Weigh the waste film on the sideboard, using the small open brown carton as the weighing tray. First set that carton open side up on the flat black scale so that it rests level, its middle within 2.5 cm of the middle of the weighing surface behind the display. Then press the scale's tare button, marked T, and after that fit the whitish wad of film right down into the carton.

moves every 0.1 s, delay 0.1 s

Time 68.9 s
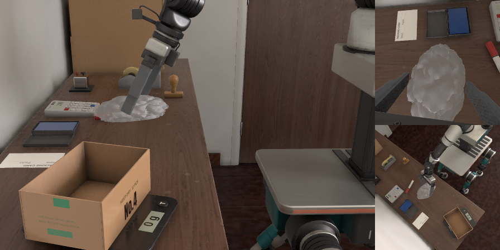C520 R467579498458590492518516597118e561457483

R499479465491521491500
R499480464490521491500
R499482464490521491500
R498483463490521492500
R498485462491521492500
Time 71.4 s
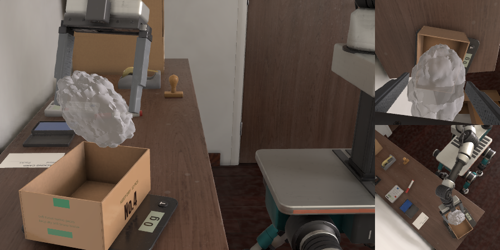C520 R464555417490592461597500475118e555484470

hold
hold
R500500500
R500503500
R500515500
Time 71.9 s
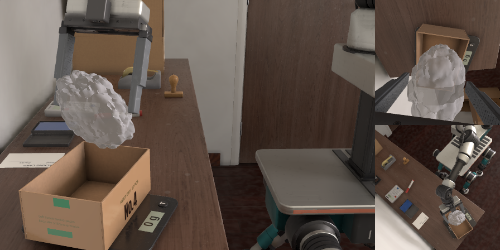C520 R464555417489591460597500475118e555483470

R500529501
R500537501
R499537501
R500532500
R500527500
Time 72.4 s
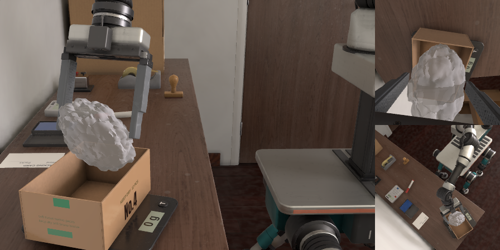C520 R463569417490591460597500475118e554489468

R500522500
R500518500
R500512500
hold
hold
